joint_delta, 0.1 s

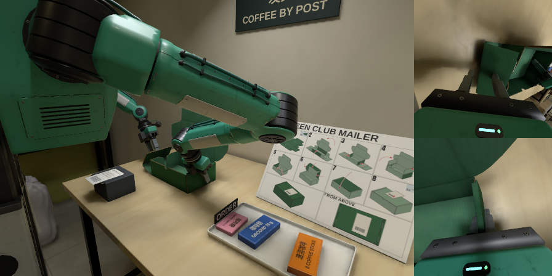R joints 68 15 -111 105 31 -73 97, 493 31 25, 47 8 -88, 19 -98 1, 9. L joints 79 79 -119 115 100 -35 31, 415 348 64, 9 -49 -87, 16 -85 50, 44. Torso joints 730. Base. Camera 16 -663 436, 55 79 -27, 82 -58 -1

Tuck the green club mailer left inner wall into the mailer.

R495497495498479498510498 L489493510501603533420509 B500500500
